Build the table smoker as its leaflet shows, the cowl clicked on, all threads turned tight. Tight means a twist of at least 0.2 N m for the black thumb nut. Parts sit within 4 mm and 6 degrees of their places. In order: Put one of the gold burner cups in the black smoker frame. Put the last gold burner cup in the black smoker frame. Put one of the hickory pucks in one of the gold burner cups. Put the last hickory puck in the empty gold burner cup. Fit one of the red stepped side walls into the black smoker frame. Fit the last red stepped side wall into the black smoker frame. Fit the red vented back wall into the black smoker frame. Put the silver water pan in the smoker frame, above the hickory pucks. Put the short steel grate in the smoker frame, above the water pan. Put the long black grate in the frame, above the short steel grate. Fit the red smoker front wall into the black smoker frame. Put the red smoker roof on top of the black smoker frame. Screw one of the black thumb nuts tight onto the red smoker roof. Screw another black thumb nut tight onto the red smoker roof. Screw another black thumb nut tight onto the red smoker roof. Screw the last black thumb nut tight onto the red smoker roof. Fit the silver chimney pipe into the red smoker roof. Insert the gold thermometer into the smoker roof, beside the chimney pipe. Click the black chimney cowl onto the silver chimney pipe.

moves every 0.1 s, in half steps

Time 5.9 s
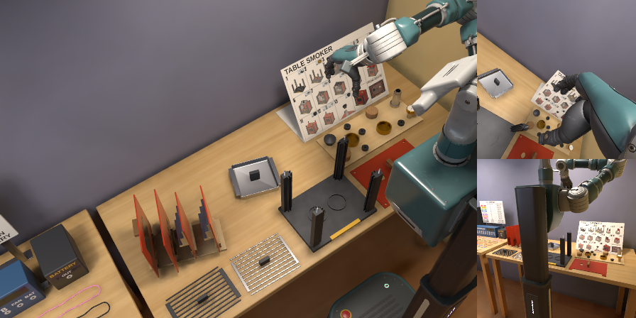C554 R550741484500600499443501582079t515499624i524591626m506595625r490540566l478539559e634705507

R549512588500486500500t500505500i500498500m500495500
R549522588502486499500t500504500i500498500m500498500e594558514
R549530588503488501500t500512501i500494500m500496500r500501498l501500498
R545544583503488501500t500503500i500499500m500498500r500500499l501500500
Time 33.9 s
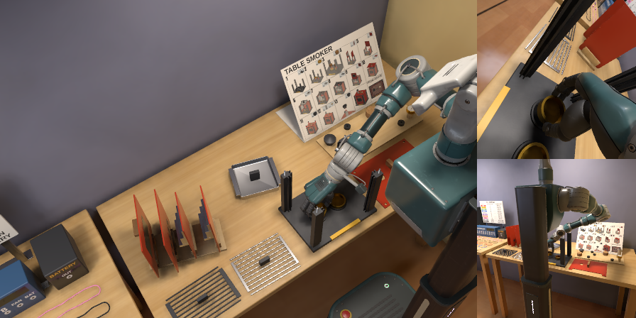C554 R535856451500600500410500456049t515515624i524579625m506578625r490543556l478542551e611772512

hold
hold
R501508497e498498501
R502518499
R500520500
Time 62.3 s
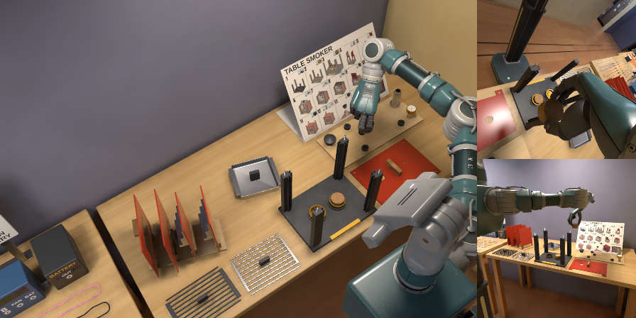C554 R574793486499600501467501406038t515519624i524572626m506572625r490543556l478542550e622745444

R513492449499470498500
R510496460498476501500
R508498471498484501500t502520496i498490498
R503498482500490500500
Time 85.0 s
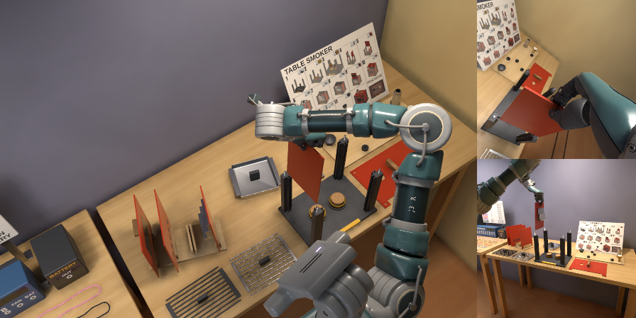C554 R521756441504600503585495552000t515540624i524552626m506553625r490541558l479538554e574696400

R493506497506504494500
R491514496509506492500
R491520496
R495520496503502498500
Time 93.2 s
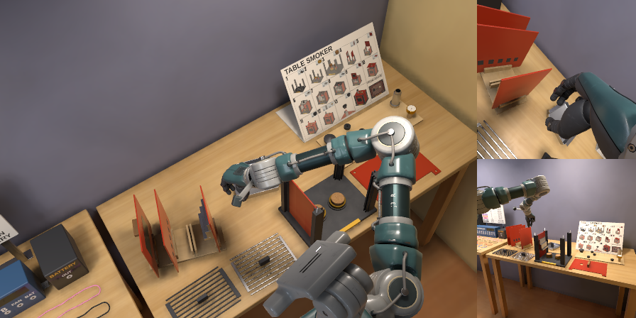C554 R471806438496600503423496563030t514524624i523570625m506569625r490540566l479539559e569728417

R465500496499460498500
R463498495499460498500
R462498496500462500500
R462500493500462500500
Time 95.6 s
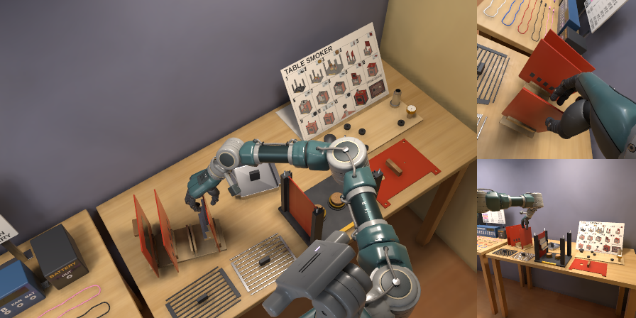C554 R447818437500600500403500477030t514524624i524570625m506569625r490540566l479539559e545749420

R500528496
R500514496
hold
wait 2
Rt501504500i500495500m500495500
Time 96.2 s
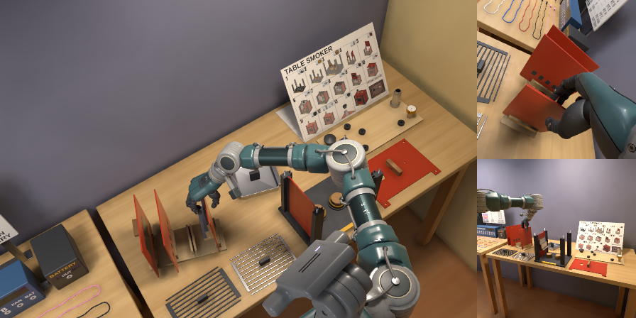C554 R447821437500600500403500477030t514524624i524570625m506569625r490540566l479539559e544752420

hold
Ri500495500m500495500
Rt500503500i500494500m500495500
Rt500503500i500495500m500495500
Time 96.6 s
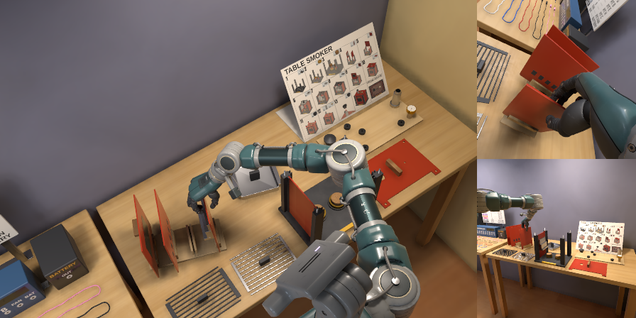C554 R447821437500600500403500477020t515528624i524564626m506563625r490540566l479539559e545752420

Ri500494500m500495500
Rt500503501i500494500m500495500
Rt500503500i500494500m500495500
Rt500504500i500494500m500495500
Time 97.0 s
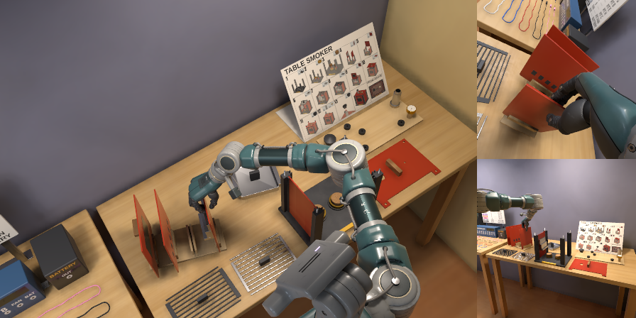C554 R447821437500600500403500477010t515532625i524556626m506557625r490540566l479539559e545752420

Rt500505500i500494500m500495500
Rt500505500m500495500
Rt500505500i500497499
Rt500507498i499494498m500497498
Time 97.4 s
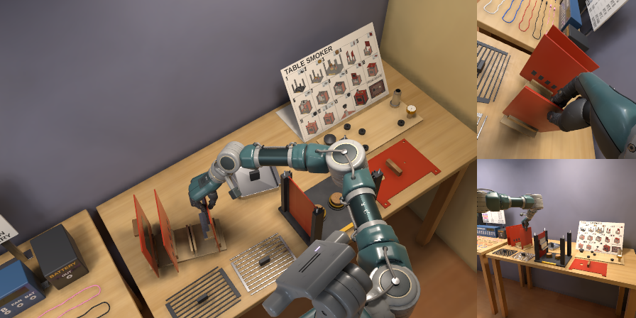C554 R447820437500600500403500477002t515535625i524552626m506552626r490540566l479539559e544752420

Rt502522491i496487495m499491494r500500498l500500498
Rt504535482i494481491m499484490r500500497
Rt505538478i493478489m499482488l501500497
Rt506538478i493477488m499481488r500500497
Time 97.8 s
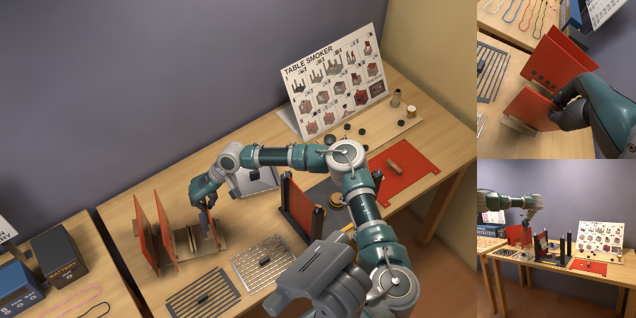C554 R447821437500600500403500477000t515538624i524550626m505551625r490540563l479539557e545752420

Rl502499497
hold
Rm498482489
hold
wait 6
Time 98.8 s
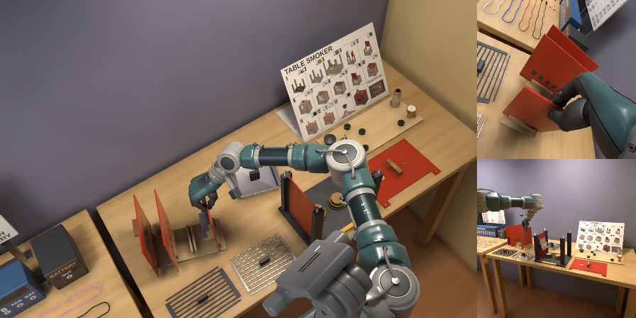C554 R447821437500600500403500477000t516538624i525550626m506551625r490540561l480538554e545752420

R500480496e496484500
R500458496
R498432497
R501416497500498500500
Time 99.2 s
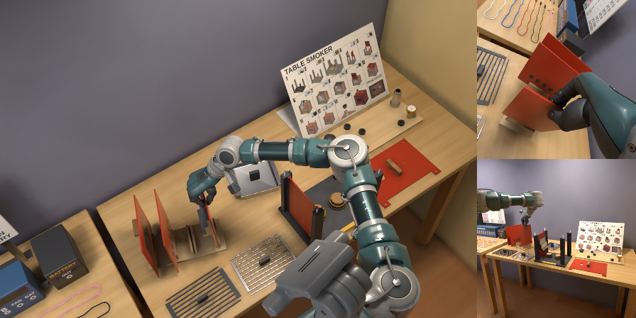C554 R447811437500600500403500477000t516538624i525550626m506551625r490540561l480538554e545747420

R503398498500496500500
R506392498501494502500e508452497
R512390500499492503500e510452496
R519392500498492501500
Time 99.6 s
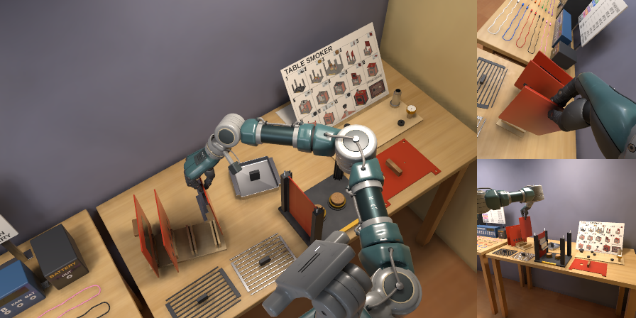C554 R449790438498600500404498472000t516538624i525550626m506551625r490540561l480538554e548737420

R527392502498492501500
R538396504499492503500
R550402508499492503500e536468494
R560410509498494501500e536468494
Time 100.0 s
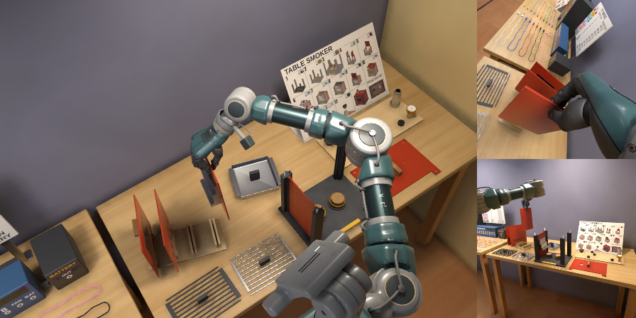C554 R458769439496600499406496467000t516538624i525550626m506551625r490540561l480538554e554730419

R570420510498494501500e545476493
R581430512498492501500e552486493
R591444516500492500500e558492491
R596454517498492501500e560498490
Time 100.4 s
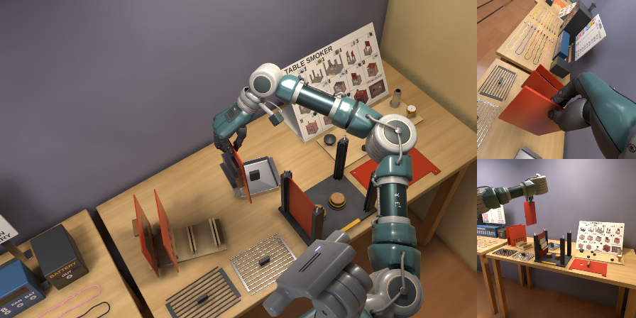C554 R475756443495600498407495462000t516538624i525550626m506551625r490540561l480538554e566726417

R598466516498492501500e561502487
R596474517498494501500
R587484514500494500500
R573490510500494500500
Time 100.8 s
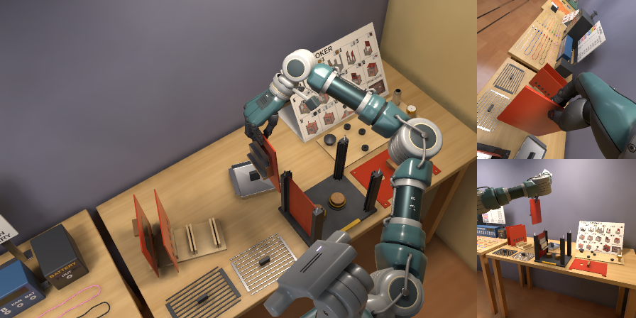C554 R495751446493600497410493458000t516538624i525550626m506551625r490540561l480538554e579728415

R551494506
R533496503498498501500
R514496500
hold
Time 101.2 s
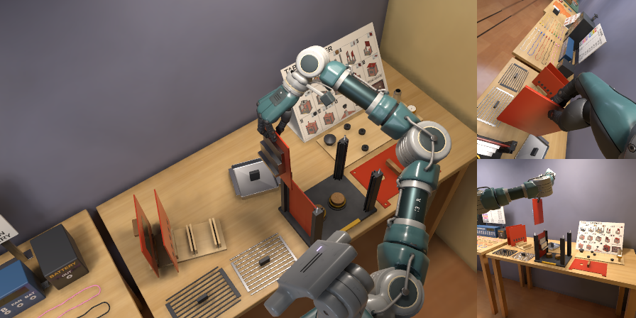C554 R501751448493600496410492457000t516538624i525550626m506551625r490540561l480538554e583729413

hold
hold
B500499500
B500494500
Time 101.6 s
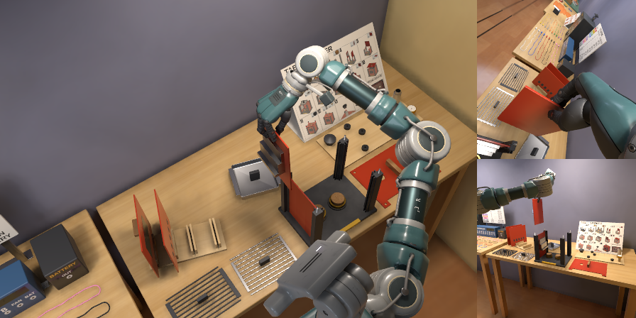C554 R501751448493600496410492457000t516538624i525550626m506551625r490540561l480538554e583729414

B500485500
B500474500
R507498500500500500500 B500464500
B499459500
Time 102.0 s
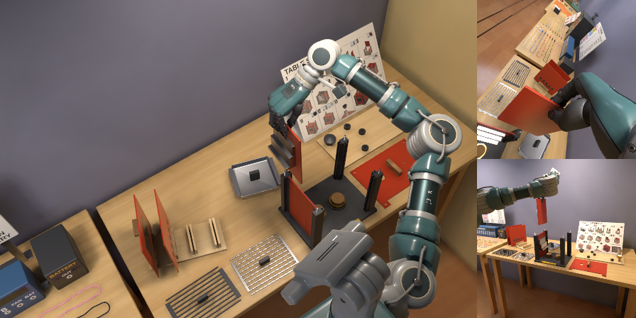C554 R511751454493600496410492457000t516538624i525550626m506551625r490540561l480538554e591729418

B499458500
B500461500
B500468500
B500477500
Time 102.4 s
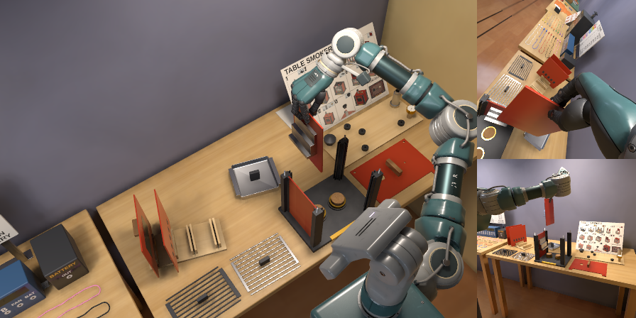C554 R525751462493600496410492457000t516538624i525550626m506551625r490540561l480538554e605729427

B500488500
hold
hold
hold
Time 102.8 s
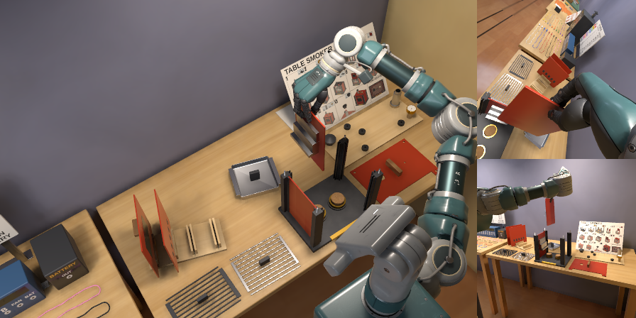C554 R525751462493600497410493457000t516538624i525550626m506551625r490540561l480538554e607729429

hold
hold
hold
hold
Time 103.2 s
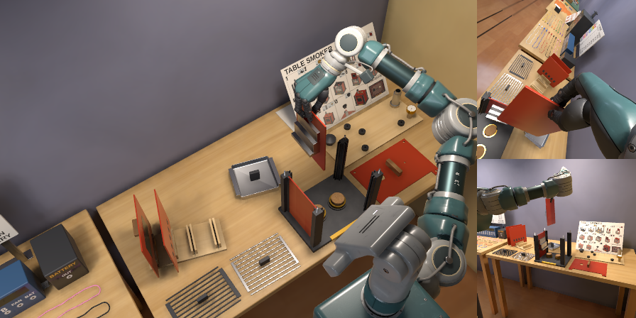C554 R526751463493600496410492457000t516538624i525550626m506551625r490540561l480538554e608729429

hold
hold
hold
R516498499
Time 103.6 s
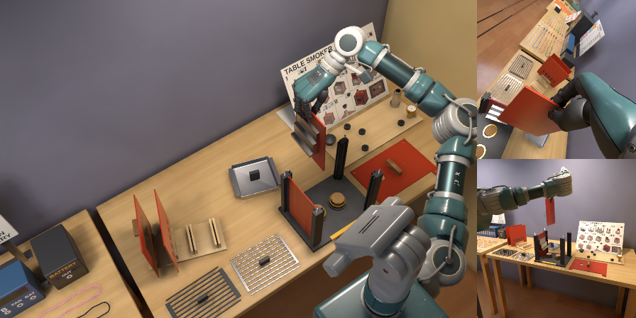C554 R526751463493600496410492457000t516538624i525550626m506551625r490540561l480538554e608729429

R535498504500498500500
R556498507498496501500
R570498510498494501500
R584500513498494501500
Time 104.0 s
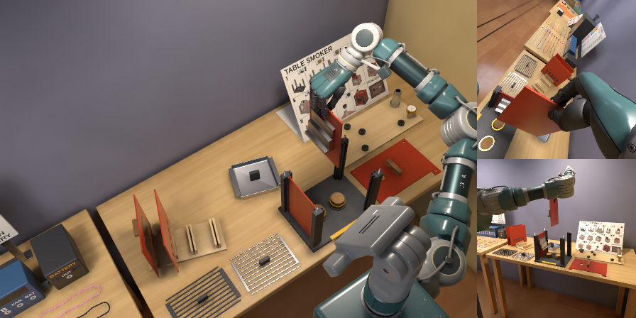C554 R538751465492600495412491454000t516538624i525550626m506551625r490540561l480538554e613731427

R595500515499494503500e538510485
R598504516499492503500e535510485
R595508515500492500500e531508482
R581512512500494500500
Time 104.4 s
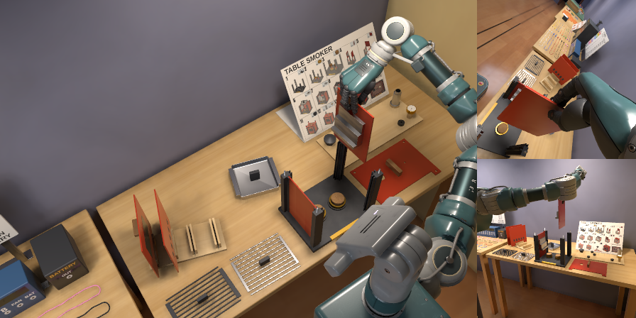C554 R559753469491599495414489450000t516538624i525550626m506551625r490540561l480538554e621734423

R565514509500496500500
R541518505499496498500
R524518501
R509510499500498500500
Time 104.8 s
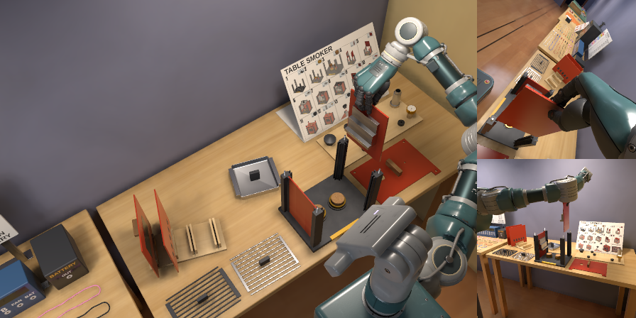C554 R567757471491599494415489448000t516538624i525550626m506551625r490540561l480538554e625736422

hold
R500496496500500500500
hold
R500498496
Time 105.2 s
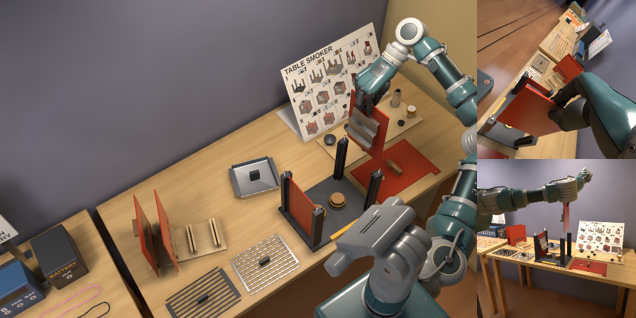C554 R567757471491599494415489448000t516538624i525550626m506551625r490540561l480538554e625736421

R498506494499506503500
R497514492500510504500
R500518493499508503500
R501518494
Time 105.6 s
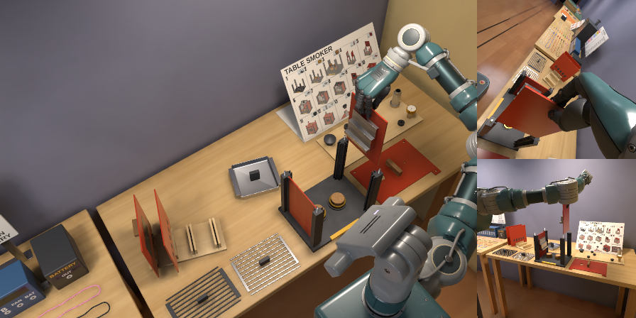C554 R567761470489599494413487452000t516538624i525550626m506551625r490540561l480538554e627738420

R498520497500502500500
R498518497
R500514496
R500508496
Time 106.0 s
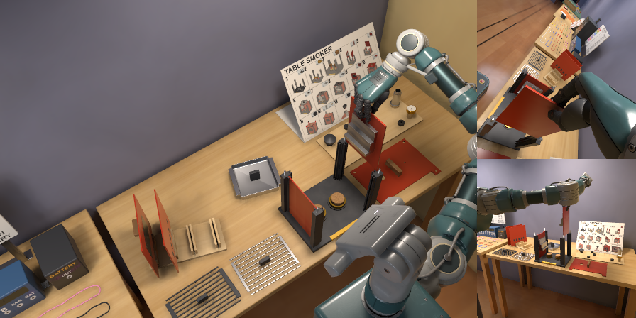C554 R567765470489599494413487453000t516538624i525550626m506551625r490540561l480538554e629739419

hold
hold
hold
R500498496501500502500
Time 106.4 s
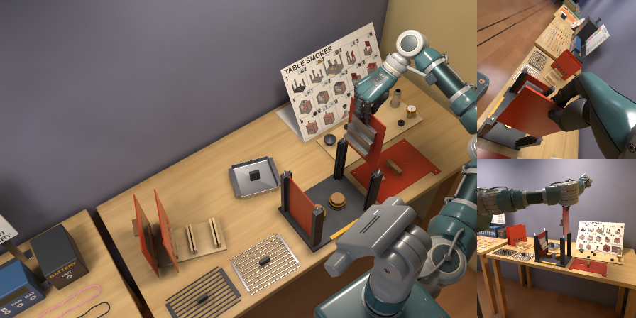C554 R567765470489599494413487453000t516538624i525550626m506551625r490540561l480538554e629740419

R500502496500500504500
R501506497
R501508497
R500506496
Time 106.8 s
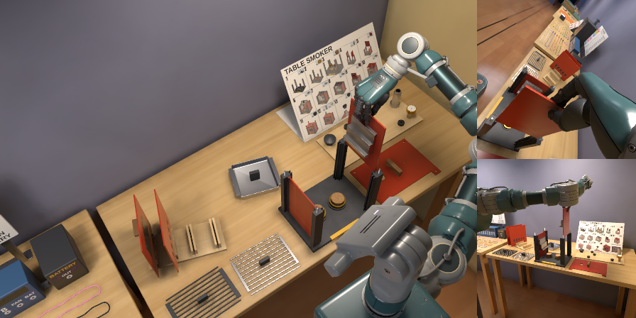C554 R567767470487599494413486453000t516538624i525550626m506551625r490540561l480538554e629741419

R498506494
R500506496
R500506496
R498506497
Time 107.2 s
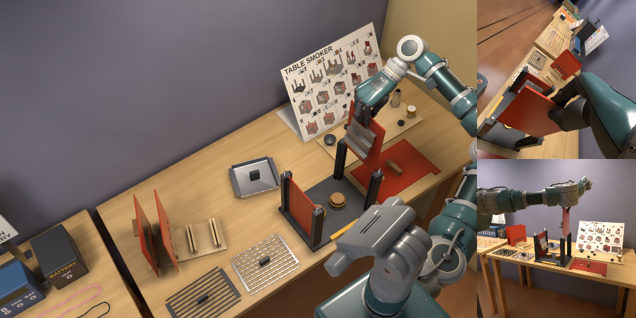C554 R567769470487599494413486453000t516538624i525550626m506551625r490540561l480538554e630741419

R498508497
hold
R500500496
hold
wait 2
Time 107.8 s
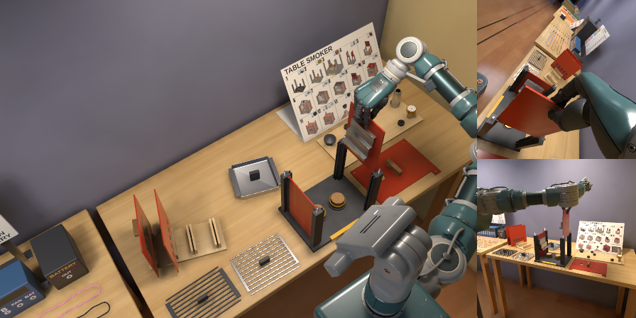C554 R567770470487599494413486453000t516538624i525550626m506551625r490540561l480538554e630742419

R500514496
R500532496
R500552496
R499564498e506510494
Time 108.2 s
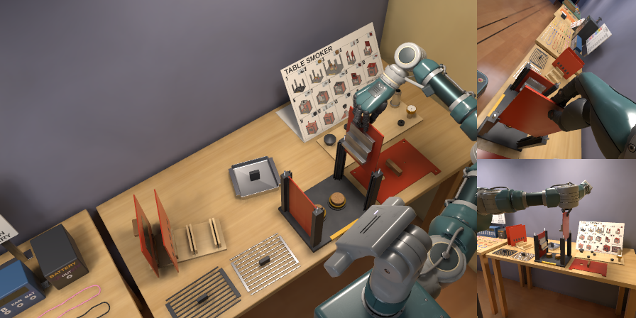C554 R567777470487599494413486452000t516538624i525550626m506551625r490540561l480538554e631744418

R501574497
R500574496
R500578496
R498576497
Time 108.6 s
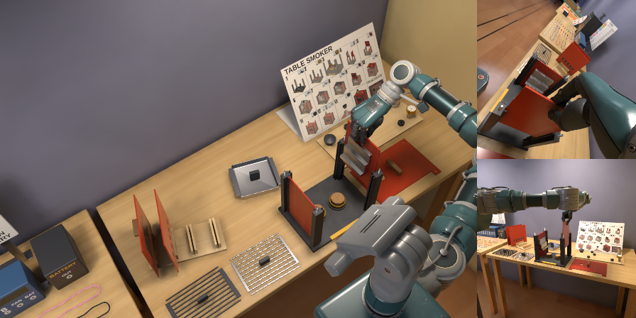C554 R567793470487599494413486452000t516538624i525550626m506551625r490540561l480538554e632747418

R498576497
R500576496
R500572496e493512504
R500564496
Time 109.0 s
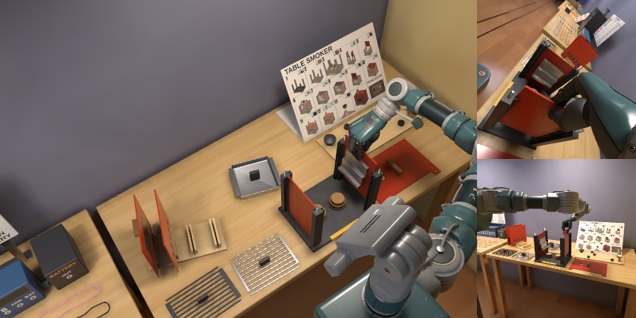C554 R567810470487599494413486452000t516538624i525550626m506551625r490540561l480538554e630750418

R499546498501500502500
R500534496
R498520497
R500512496
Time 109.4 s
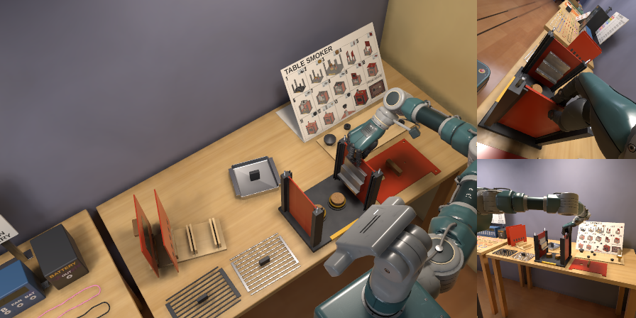C554 R567819470487599494413485452000t516538624i525550626m506551625r490540561l480538554e629753419

R500504496
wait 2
Rt502520492i496488495m499490495l500499500
Rt501500500i500499500m500499500l500500499
R500498496t500499500i500501500m500501500l500501500
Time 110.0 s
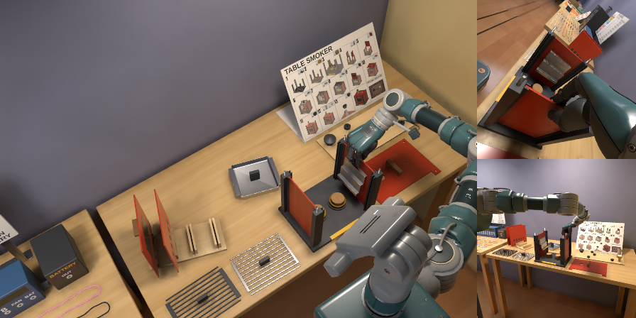C554 R567819470487599494413485452000t516537624i526550626m507552626r490540561l479538554e629753419

R501498497t500499500i500502500m500502500l500501500
R501496497t500500499i500503500m500502499
Rt500499499i501507501m500503499
R499494498t500493500i500513500m500509500r500500502l500500502
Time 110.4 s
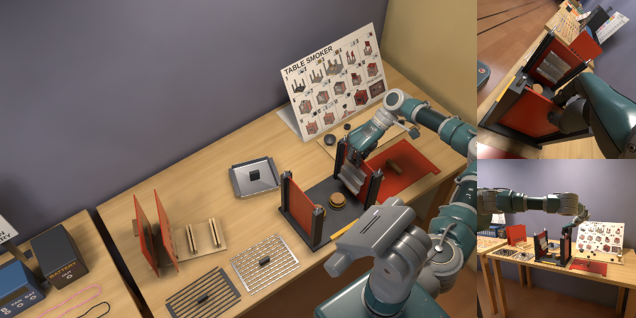C554 R567819470487599494413485452003t515534624i525551626m507554625r490540561l479539554e629753419

R499492498t500486500i500521497m500514500l500500503
R498478497t500489500i499517498m500513500r500501503
R496462493t500495500i499509499r500500502l500501503
R483446487502502499500t500501500r500500502l501500502
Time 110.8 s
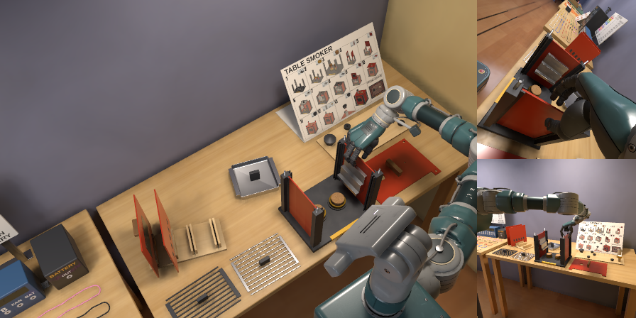C554 R567815470487599494413485452032t515523624i524571625m507568625r490541564l478539558e630752419

R463442479r500500502
R435452468501504497500l500500501
R414466458501504497500e489488509
R403478452501504497500e483490513
